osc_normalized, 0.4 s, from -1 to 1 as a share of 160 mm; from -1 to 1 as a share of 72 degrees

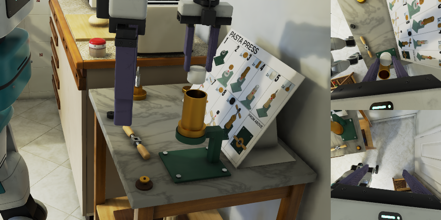R 393 -344 372, 0 0 -100, 0 -100 0, 128. L 561 103 257, 0 0 -100, 99 15 0, 47. Base. Camera 416 -943 658, 6 89 -45, 100 -3 8

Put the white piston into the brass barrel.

[0.000, 0.000, 0.000, 0.000, 0.000, 0.000, -1.00, -0.048, -0.440, 0.111, 0.004, -0.005, 0.343, 0.38, 0.000, 0.000, 0.000]
